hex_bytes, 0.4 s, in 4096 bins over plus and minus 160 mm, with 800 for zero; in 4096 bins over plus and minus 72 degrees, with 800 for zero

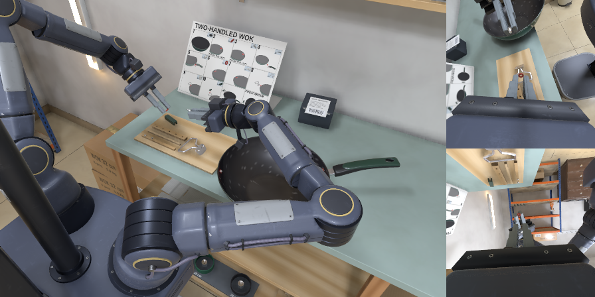R -85 543 754, -82 30 49, -51 0 -86, 8. L -186 571 825, 64 72 -29, -68 35 -64, 11. Base. Camera 746, 0 67 74, 100 0 0

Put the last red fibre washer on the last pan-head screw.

800800800800800800F23A037858107F99615C6EC5800800800
